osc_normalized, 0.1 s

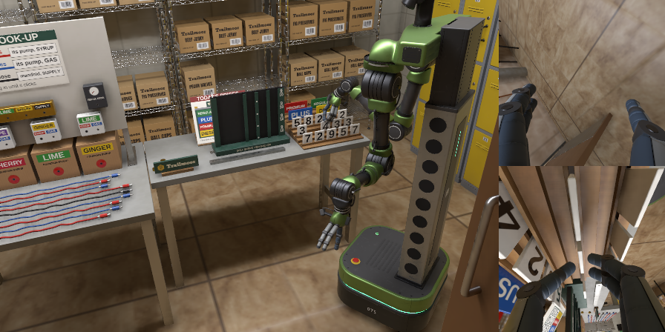R 539 -205 844, 21 38 -90, -83 55 4, 18, tips 0 -18 146, 12 17 147, -12 17 147. L 86 562 694, 1 59 -81, -2 -81 -59, 126, tips 0 75 145, 12 -74 147, -12 -74 147. Base. Camera -478 1674 1760, 56 -66 -49, -78 -62 -6

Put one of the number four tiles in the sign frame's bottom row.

[0.002, -0.004, -0.053, 0.000, 0.000, 0.000, 0.80, 0.000, 0.033, 0.000, 0.000, -0.027, -0.001, 0.000, -0.027, -0.001, 0.000, 0.000, 0.000, 0.000, 0.000, 0.000, -1.00, 0.000, 0.000, 0.000, 0.000, 0.000, 0.000, 0.000, 0.000, 0.000, 0.000, 0.000, 0.000]
